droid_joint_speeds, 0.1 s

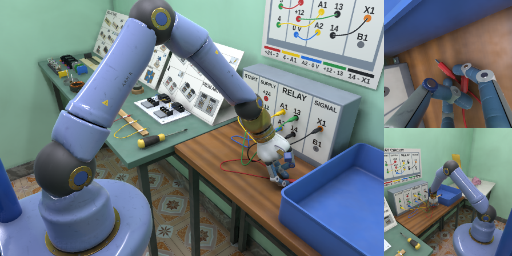R joints -10 40 -23 105 -25 17 -110, 594 -161 18, 31 -40 -86, -53 68 -51, 27, tips 0 29 102, 16 9 146, -16 8 146. Torso joints 467. Base. Camera -34 -523 582, 53 68 -50, 78 -62 -2

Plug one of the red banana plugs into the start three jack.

[0.02, 0.06, 0.01, -0.03, 0.00, -0.02, 0.01, 0.77, 0.000, 0.000, 0.000, 0.001, 0.013, 0.003, 0.003, 0.014, 0.002, -0.001, 0.000, 0.000, 0.00]
